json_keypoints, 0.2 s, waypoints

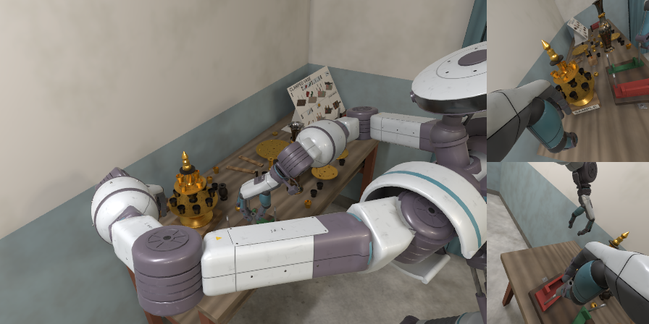R 537 251 200, 6 4 -100, 73 68 7, 7, tips 22 45 153, 30 71 154, 6 73 154. L 744 499 203, 0 0 -100, -64 76 0, 43, tips 21 -26 153, 30 -89 155, 5 -90 155. Base. Camera -140 765 983, 67 -49 -56, -62 -78 -7
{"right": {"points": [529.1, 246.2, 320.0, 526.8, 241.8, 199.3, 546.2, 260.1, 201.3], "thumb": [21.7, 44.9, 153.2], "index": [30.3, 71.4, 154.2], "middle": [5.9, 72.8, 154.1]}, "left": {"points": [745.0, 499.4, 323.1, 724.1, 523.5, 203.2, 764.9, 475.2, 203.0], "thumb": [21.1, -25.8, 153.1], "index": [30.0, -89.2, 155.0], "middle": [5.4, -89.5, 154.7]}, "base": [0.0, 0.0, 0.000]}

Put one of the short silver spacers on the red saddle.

{"right": {"points": [529.5, 247.6, 309.7, 529.2, 243.8, 189.3, 543.7, 257.5, 190.5], "thumb": [22.6, 58.8, 148.8], "index": [29.4, 62.6, 151.3], "middle": [6.1, 67.8, 152.2]}, "left": {"points": [744.8, 499.6, 323.1, 723.8, 523.7, 203.2, 764.7, 475.3, 203.0], "thumb": [21.2, -25.5, 153.1], "index": [30.1, -89.2, 155.0], "middle": [5.4, -89.5, 154.8]}, "base": [-0.1, 0.0, 0.000]}
